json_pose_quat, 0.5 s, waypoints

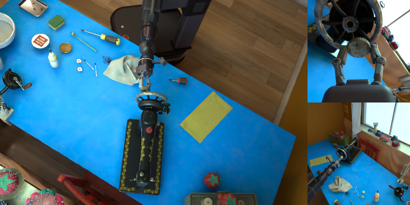R 320 749 181, 31 95 -1, 61 -19 77, 40. Camera 564 1207 1250, -23 -33 -92, -95 26 14
{"arm": {"position": [0.320, 0.749, 0.181], "rotation": [0.131, -0.341, -0.622, -0.692], "gripper": 0.040}}

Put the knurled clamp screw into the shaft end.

{"arm": {"position": [0.298, 0.763, 0.182], "rotation": [0.080, -0.304, -0.638, -0.703], "gripper": 0.030}}
